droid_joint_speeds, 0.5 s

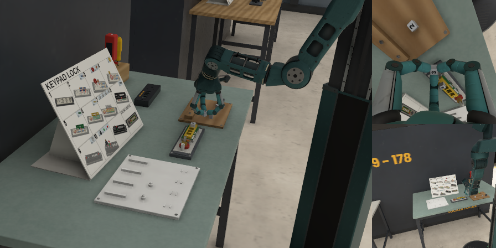R joints 67 16 81 -35 -77 -118, 186 -418 60, -1 -1 -100, 60 80 -1, 14, tips 0 -16 136, 13 8 136, -13 8 136. Torso joints 817. Base. Camera 1490 613 744, -70 -59 -40, -68 73 9

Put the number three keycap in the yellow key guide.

[-0.29, -0.05, 0.12, 0.39, 0.33, -0.83, 1.00, 0.000, 0.000, 0.000, 0.000, 0.000, 0.000, 0.000, 0.000, 0.000, 0.000, 0.000, 0.000, 0.000]
